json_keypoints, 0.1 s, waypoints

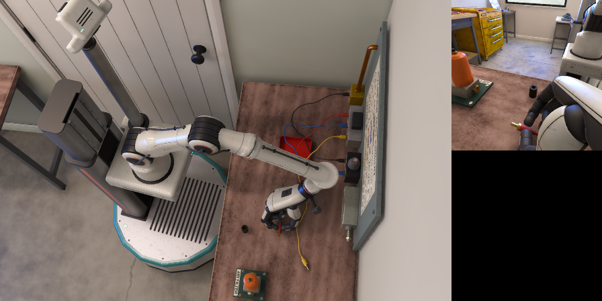R 609 -127 28, 7 -50 -86, -99 -12 -1, 0, tips 23 52 154, 26 79 157, 9 62 95, -14 57 85, -30 58 76. Base. Camera 727 -517 1739, -21 34 -92, 95 29 -11
{"arm": {"points": [600.4, -66.7, 130.9, 618.5, -126.0, 27.7, 598.7, -128.4, 27.6], "thumb": [23.4, 51.8, 154.3], "index": [25.9, 79.0, 156.7], "middle": [9.4, 61.9, 94.7], "ring": [-13.8, 57.2, 84.8], "little": [-30.4, 57.5, 76.2]}, "base": [0.0, 0.0, 0.000]}

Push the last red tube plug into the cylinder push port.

{"arm": {"points": [600.8, -51.1, 145.6, 630.2, -104.3, 41.6, 610.6, -111.0, 41.6], "thumb": [26.8, 64.7, 148.3], "index": [29.0, 64.9, 149.7], "middle": [9.4, 62.9, 89.4], "ring": [-13.8, 58.2, 80.8], "little": [-30.4, 58.8, 72.2]}, "base": [-0.1, 0.7, 0.000]}
